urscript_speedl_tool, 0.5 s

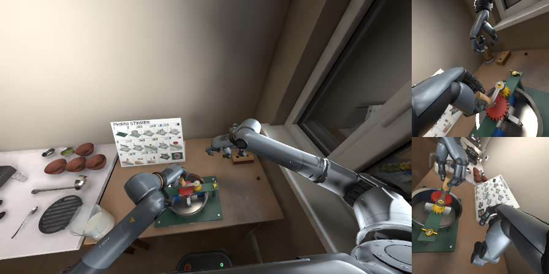R 62 550 405, -1 100 0, -94 -1 35, 24, tips 17 18 108, 26 74 109, 6 44 75, -13 40 66. L -107 569 277, 14 99 8, -40 13 -91, 14, tips 17 -33 123, 25 -64 124, 6 -65 124, -14 -43 56. Base. Head -4 46. Camera 798, 0 72 70, 100 0 0

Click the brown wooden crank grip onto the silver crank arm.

speedl(in_tool([0.000, 0.000, 0.000, 0.00, 0.00, 0.00]), a=5) # right
rq_move(192) # right
set_thumb([0.000, 0.000, 0.000]) # right
set_index([0.000, 0.000, 0.000]) # right
set_middle([0.000, 0.000, 0.000]) # right
set_ring([0.000, 0.000, 0.000]) # right
speedl(in_tool([-0.007, 0.001, 0.029, 0.01, 0.11, -0.01]), a=5) # left
rq_move(254) # left
set_thumb([0.000, 0.000, 0.000]) # left
set_index([0.000, 0.000, 0.000]) # left
set_middle([0.000, 0.002, -0.002]) # left
set_ring([0.000, 0.000, 0.000]) # left
set_base([0.000, 0.000, 0.000])
set_head([0.00, 0.00])
